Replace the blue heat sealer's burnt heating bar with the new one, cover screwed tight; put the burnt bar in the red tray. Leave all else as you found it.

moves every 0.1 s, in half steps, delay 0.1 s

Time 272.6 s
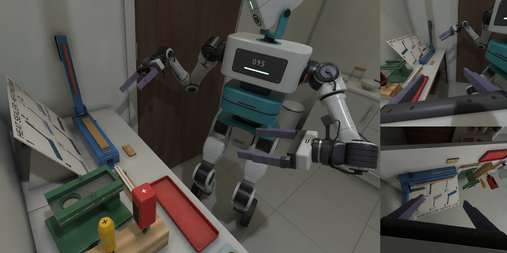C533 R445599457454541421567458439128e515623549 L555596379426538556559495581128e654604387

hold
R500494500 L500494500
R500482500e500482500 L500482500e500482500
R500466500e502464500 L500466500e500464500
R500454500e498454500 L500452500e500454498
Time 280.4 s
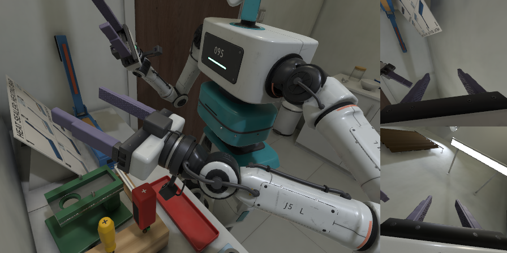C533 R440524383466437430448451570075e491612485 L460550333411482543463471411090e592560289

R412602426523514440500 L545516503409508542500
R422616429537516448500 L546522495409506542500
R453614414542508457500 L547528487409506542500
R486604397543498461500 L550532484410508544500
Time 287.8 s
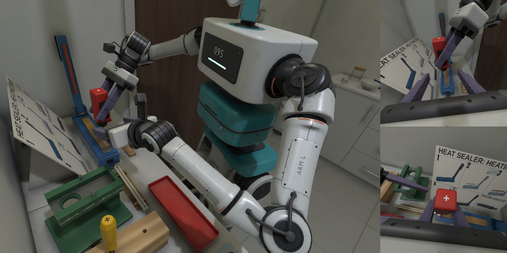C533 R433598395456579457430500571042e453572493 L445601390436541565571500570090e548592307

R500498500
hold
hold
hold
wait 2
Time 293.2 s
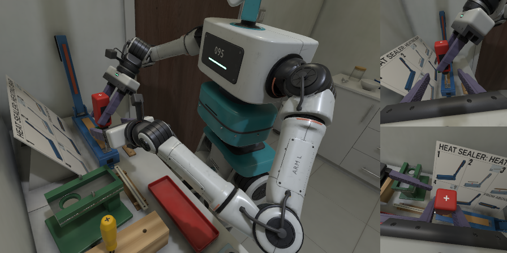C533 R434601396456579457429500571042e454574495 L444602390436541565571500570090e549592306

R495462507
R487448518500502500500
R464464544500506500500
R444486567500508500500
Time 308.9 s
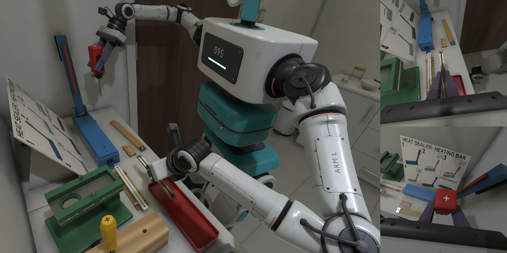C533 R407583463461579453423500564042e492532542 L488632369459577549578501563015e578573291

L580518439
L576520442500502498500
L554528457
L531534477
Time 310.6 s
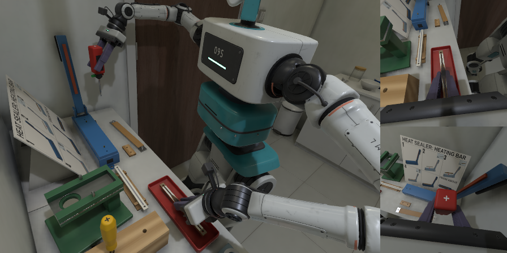C533 R407583463460579453423500564042e492532542 L507646354458576549576500565015e594561289

L500512500
hold
hold
L500500498
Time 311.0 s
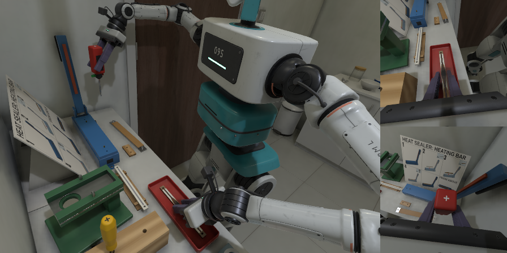C533 R407583463460579453423500564042e492532542 L507648354458576549576500565034e594562290

hold
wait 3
L498470500
L488442504500500500508
L459436510
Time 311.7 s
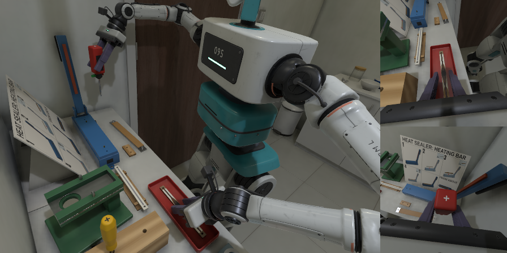C533 R407583463460579453423500564042e492532542 L507644354458576549576500565034e594559289

L427440515
L410444518500502500500
L406450520
L406452520e410542504
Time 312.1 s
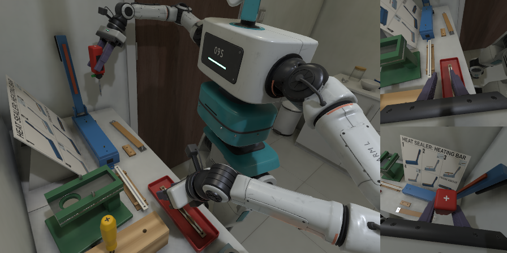C533 R407583463460579453424500564042e492532542 L491631358459576549577500564042e581569289

L410454520
L429466515
L451480511
L475492506
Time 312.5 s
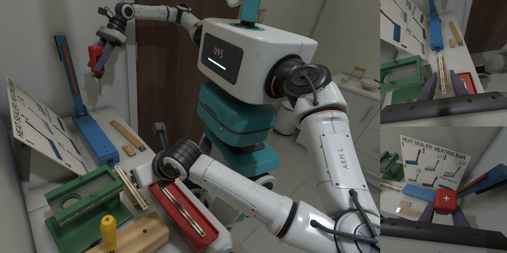C533 R407583463461579453423500564042e492532542 L472623362459577550577500564042e565574291

hold
hold
hold
hold
hold
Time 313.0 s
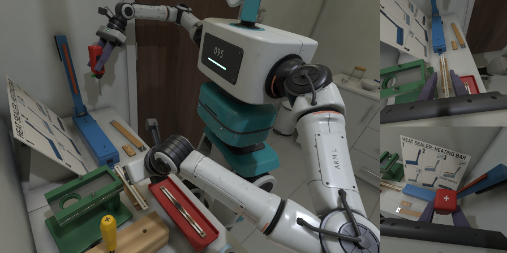C533 R407583463460579453423500564042e492532542 L471622362459576549577500564042e564574291

hold
L500526500500502500500
L498554502
L493566507
L489562510
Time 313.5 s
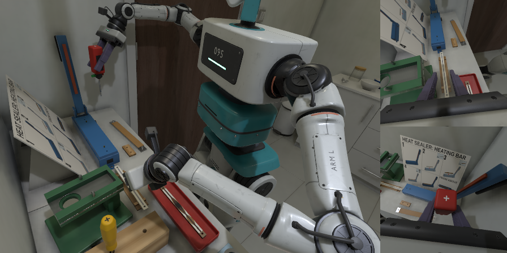C533 R407583463460579453424500564042e492532542 L471632363459576550577500564042e564578293

L490560514
L490556512
L493546509
L495536507500500500460
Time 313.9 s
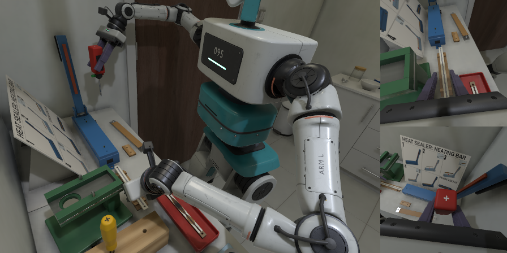C533 R407583463460579453424500564042e492532542 L469644365459576550577500564042e562584296

L497520505498500500460
L498508502498498500460
hold
L500500500
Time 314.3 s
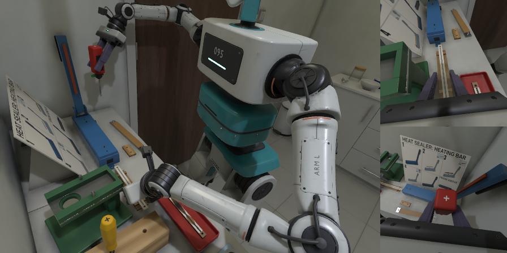C533 R407583463460579453423500564042e492532542 L468647366459577549577500564024e561585297

L500500500500500500475
hold
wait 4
L500488498
L500472498
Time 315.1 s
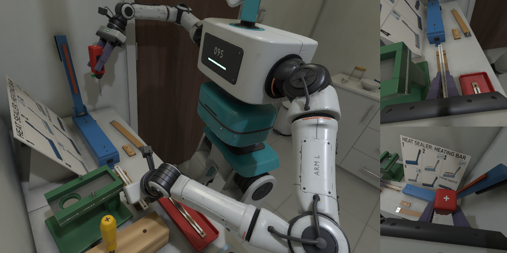C533 R407583463460579453423500564042e492532542 L468646366459577549577500564015e561585297

L500456500
L500444502
L495426507
L484416517502502500500
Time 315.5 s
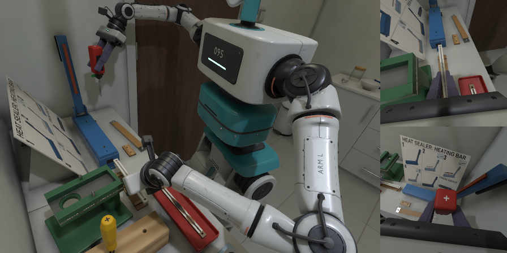C533 R407583463460579453423500564042e492532542 L468634366459577549577501564015e560581295

L466434540
L447462563e419506528
L434486573e409514542
L433498575
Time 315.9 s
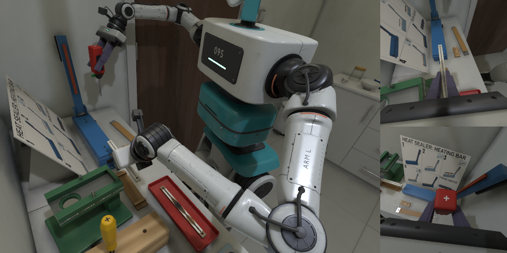C533 R407583463460579453424500564042e492532542 L455624380460577550578499563015e544582300

L433504577
L433506575
L433506575
L433506577
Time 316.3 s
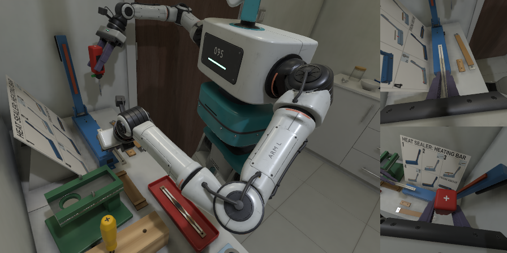C533 R407583463460579453424500564042e492532542 L442625395460577550578499563015e527584314

L431506575
L433506575
L432504573
L438508570
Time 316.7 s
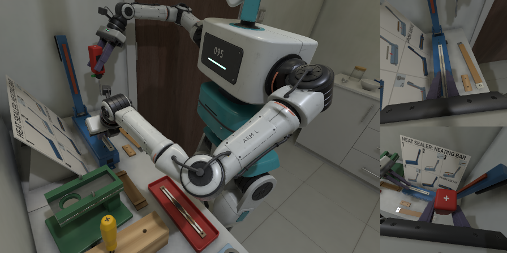C533 R407583463460579453424500564042e492532542 L427626412460577550578499563015e513583331

L455518549
L474528528
L489520510
hold
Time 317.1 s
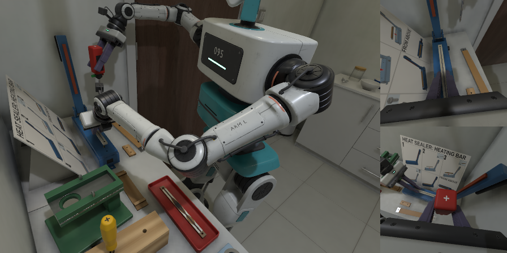C533 R407583463461579453423500564042e492532542 L421630419459577550577500563015e508582341

L500502498
hold
hold
hold
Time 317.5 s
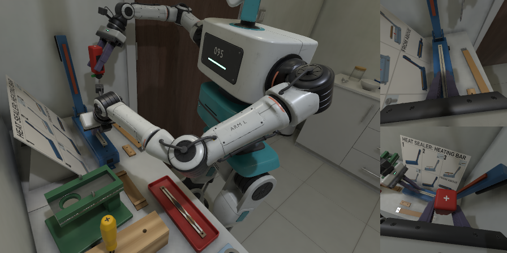C533 R407583463460579453423500564042e492532542 L421631419459577550577500563015e508582341

hold
L500506498500498500500
L497512496
L497516496
L500514500500500500519
L502510500
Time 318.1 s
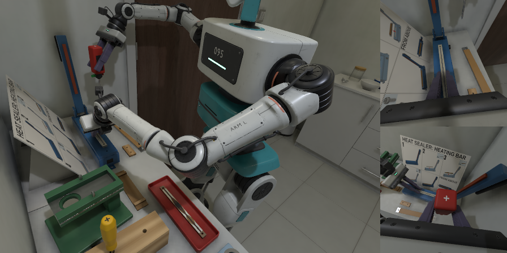C533 R407583463460579453424500564042e492532542 L420633419459577550577500564015e509583341

hold
L500502500
hold
hold
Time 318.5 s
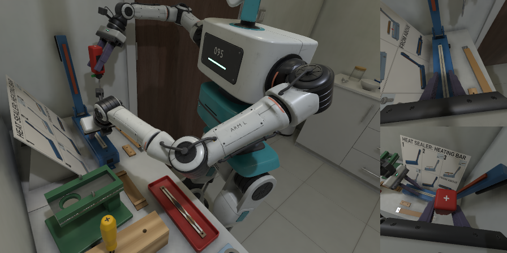C533 R407583463460579453423500564042e492532542 L420635419459577549577500564034e509583341

hold
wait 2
L505472503
L512448510500500500522
L532458536500496500500
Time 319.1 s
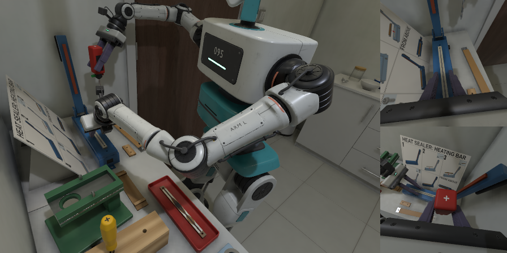C533 R407583463461579453423500564042e492532542 L422628421458577549576500565034e508582340

L556484562500494500500
L570502576500492500500
L572508576500492500500
L568518573500492500500
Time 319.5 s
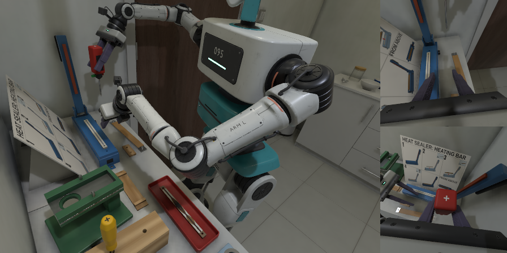C533 R407583463461579453423500564042e492532542 L435628435456577547573500568056e510586344

L558528564500494500500
L538542539
L517546516
L505532503
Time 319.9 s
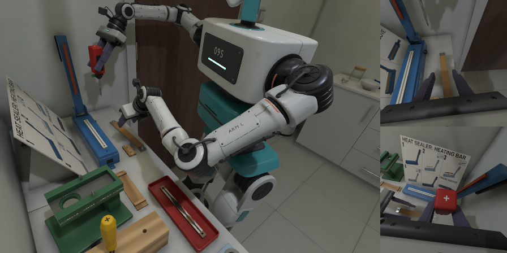C533 R407583463460579453423500564042e492532542 L444636444455577545571500571056e513592349

hold
hold
L500500498
hold
hold
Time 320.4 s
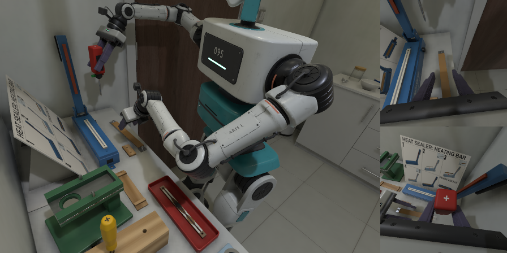C533 R407583463460579453423500564042e492532542 L444637444455577546571500570056e513592349

hold
L494518503500498500500
L489538508
L489542510
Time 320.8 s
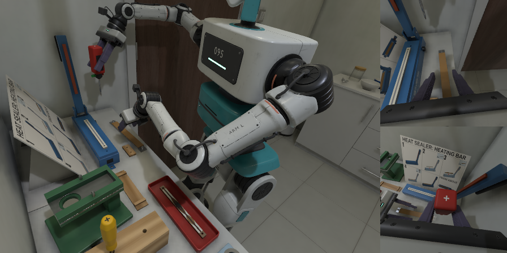C533 R407583463460579453424500564042e492532542 L442643445455577545570500571056e514593351

L491536507
L495532505
L497526505502500500460
L499514504500500500460
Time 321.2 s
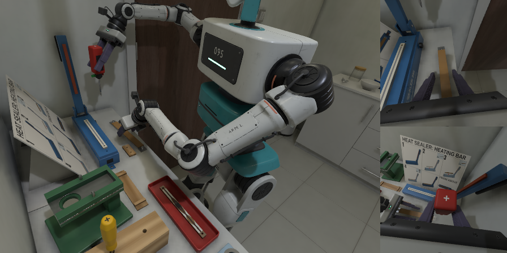C533 R407583463460579453424500564042e492532542 L441649446455577545571500571056e515595354

L498506502500500500460
hold
L500500500500500500460
L500500500500500500471
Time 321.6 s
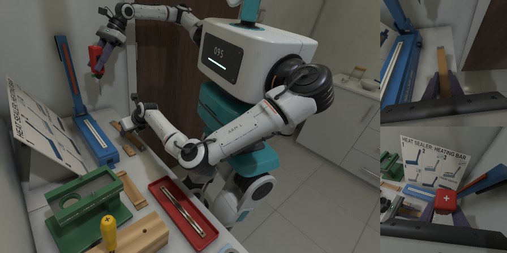C533 R407583463460579453423500564042e492532542 L441649446455577545571500571029e515595354

hold
hold
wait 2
L500488500
L502476500
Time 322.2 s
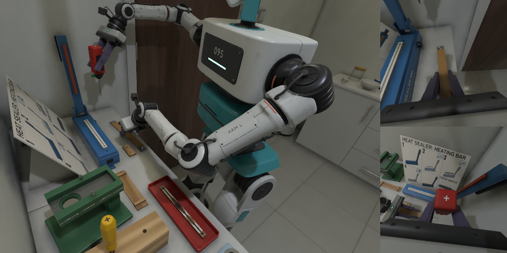C533 R407583463460579453423500564042e492532542 L441649446455577545571500571029e515594354

L500468500
L498462498
L495448495
L488438488
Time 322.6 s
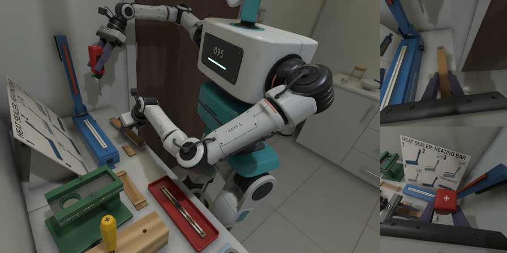C533 R407583463460579453423500564042e492532542 L441642446455577545571500571029e513592353

L465444471500502500500
L442458454500506500500
L431470444500508500500
L430478440500508502500
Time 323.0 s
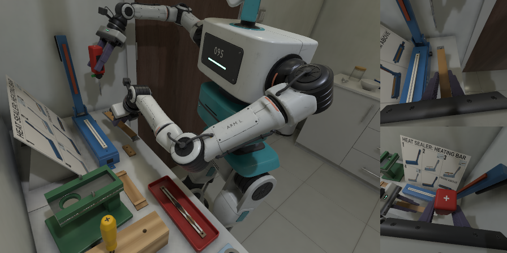C533 R407583463460579453424500564042e492532542 L429630437457577547573500568029e508584349

L432482442500506502500
L437486445500506502500
L454502463
L474518478
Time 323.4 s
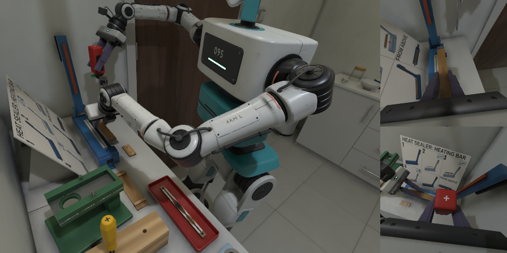C533 R407583463460579453424500564042e492532542 L417628426458577549576500565029e505579347

L491516491500500500500
hold
hold
hold
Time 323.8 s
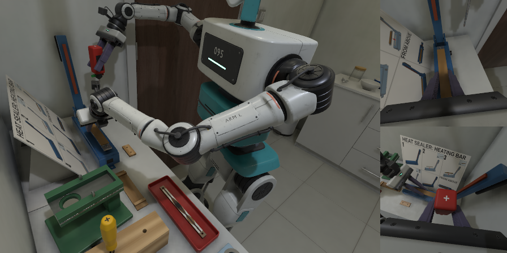C533 R407583463460579453423500564042e492532542 L415631425459577549576500565029e505579348

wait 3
L500506500
L498514500500502500500
L498518502
L500514502500500500519
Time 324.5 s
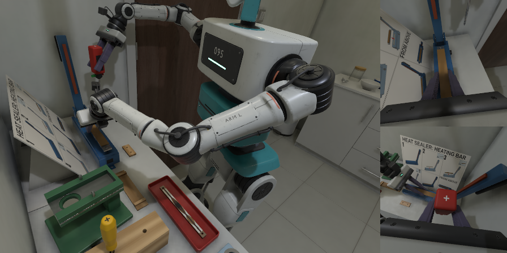C533 R407583463460579453424500564042e492532542 L415633425459577550577500564029e505579349

L502514500
hold
hold
hold
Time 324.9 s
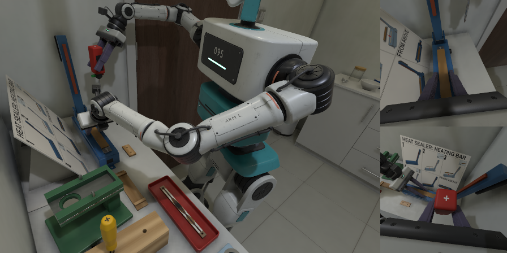C533 R407583463460579453423500564042e492532542 L415635425459577549577500564048e505580349

hold
hold
L505474493
R504498497 L514446484500500502540
R511500478 L527432467505498507540e521506436
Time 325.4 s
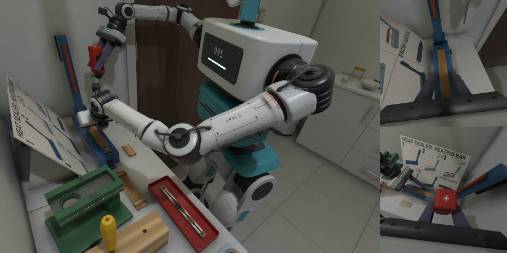C533 R407583463461579453423500564042e492532542 L416629423458576549577500564048e505579345

R519504455500502500500 L541434453512498510540
R528506429 L552442442519496515540
R534508416500502500500 L559448436521496517522
R537508409500504500500 L563452436523496519500
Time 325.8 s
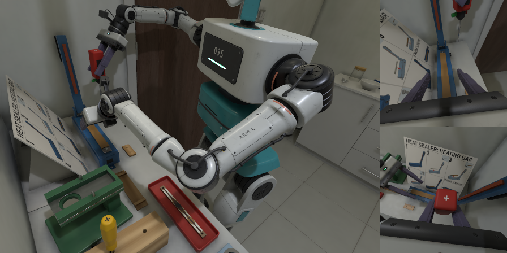C533 R414585446460579454425500566042e485539540 L429614410447563557574501567089e518585325

R536508407e433574460 L561452436523496519500
R536508407500502500500e429572446 L559454436523496519500
R536508407500502498500 L555456439521496517500
R539510409498504498500 L547464450516498514500
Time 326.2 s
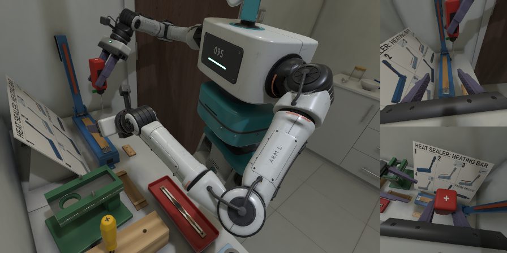C533 R421587429459579455426500567042e470555528 L440605397438548563572501570089e539589309

R539510409498504500500 L533474465512498510500
R537510409 L517486481
R536508407500502500500 L505496495502500502500
R535512412500504500500
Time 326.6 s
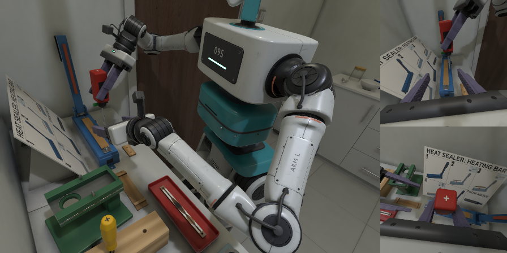C533 R429590409458579456428500569042e457567507 L444601393436541564571501571089e547589305

R534516420
R524526446
R512534474
R505524491
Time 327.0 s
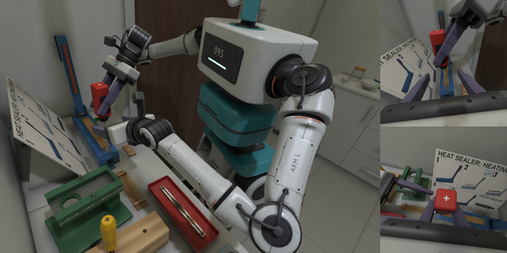C533 R434596396457579456429500570042e453572494 L444602393436541565571500570089e547589305

hold
hold
hold
R500500502
R500500502500502500500
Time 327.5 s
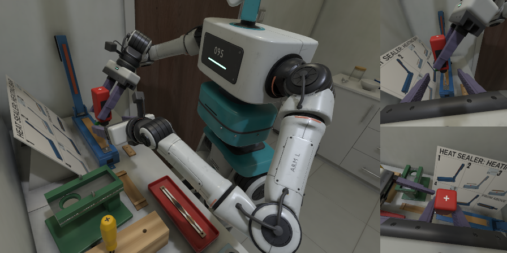C533 R434597396457579456429500570042e453573494 L444602393436541565571500570089e547589305

hold
hold
hold
L488508514
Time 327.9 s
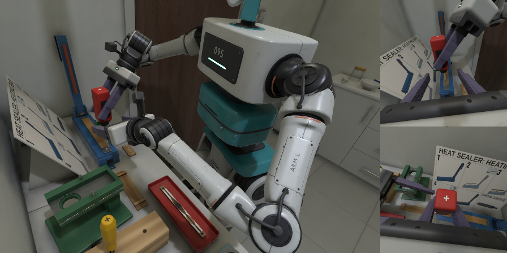C533 R434597396457579456429500571042e453573494 L444602393436541565571500570089e547589305

L476516530
R500498500 L470522539
L469522537
L482516531
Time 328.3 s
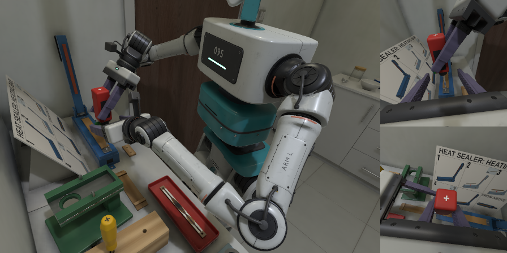C533 R434597396457579456429500571042e453573494 L439605399436541565571500570089e540593312

L498508525
L509504521
L513500518
L510500511
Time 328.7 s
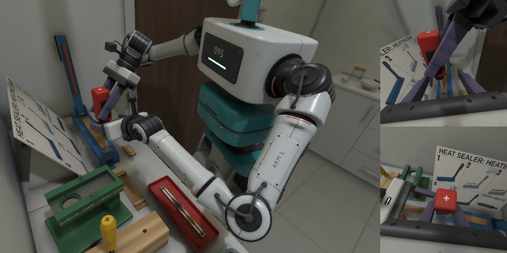C533 R434597396457579457429500571042e453573493 L439607404435541564571500571090e540595315

L507498503
L503494481
L506486461
L524474446
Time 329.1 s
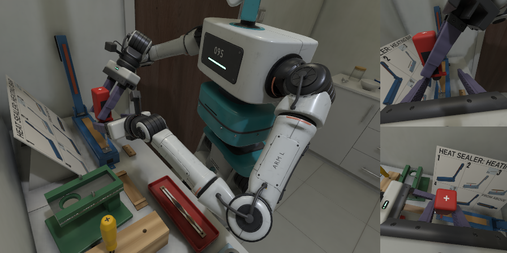C533 R434597396457579456429500571042e453573494 L440606403436541565571500571089e541594312

R500500500 L547466436
R500508500 L560472428500500498500
R498518498 L565484423497500496500
R498518498500498502500 L567490421e584446441
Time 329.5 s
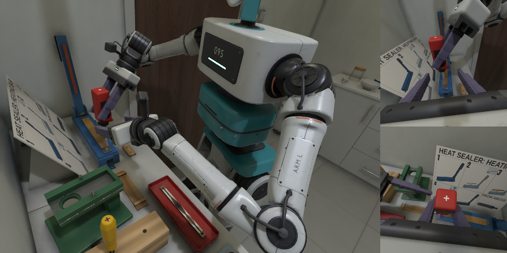C533 R434598396457579456429500571042e454574494 L450600388436542564571500571089e555586300

R500516500 L569494421497500496500e589438446
R502516500500500500500 L569494421497502494500
R500514498 L569494423495502497500
R500514498 L567494421495500497500
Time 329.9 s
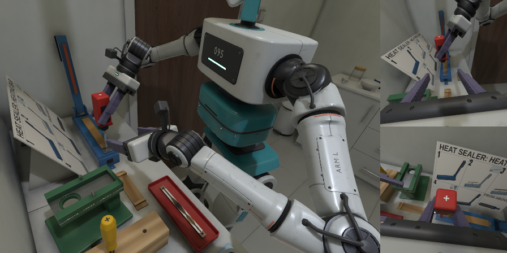C533 R434601396456578456429500570042e455575495 L465599370437545563571500571089e575572290

L565496419497500494500
R500516500 L565496419497502494500
L567496419497502496500
L567494419495500497500
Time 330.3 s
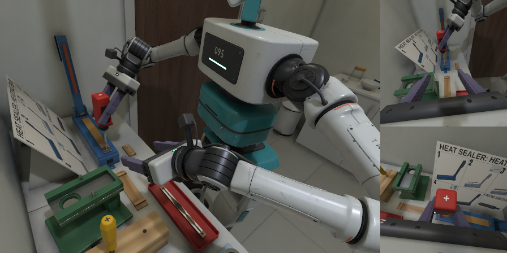C533 R434601396456579456429500570042e455575495 L480597353438549562571500571089e595553288

L565494419495500495500
L565494419497502494500
L565496419497502496500
L564494417495500497500
